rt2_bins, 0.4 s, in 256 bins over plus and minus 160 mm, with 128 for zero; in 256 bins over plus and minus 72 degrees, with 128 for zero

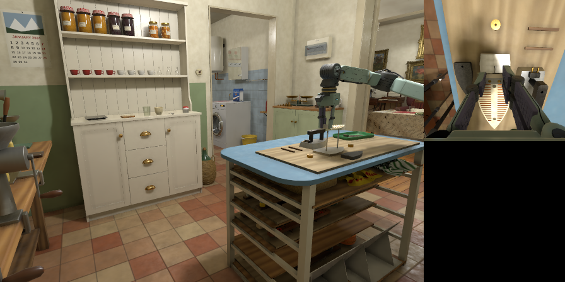R 770 125 940, 0 -1 -100, 86 -50 0, 29. Base. Camera 698 1400 1129, 47 -86 -22, -88 -48 -3

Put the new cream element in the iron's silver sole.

0 129 129 125 128 128 128 212 128 128 128
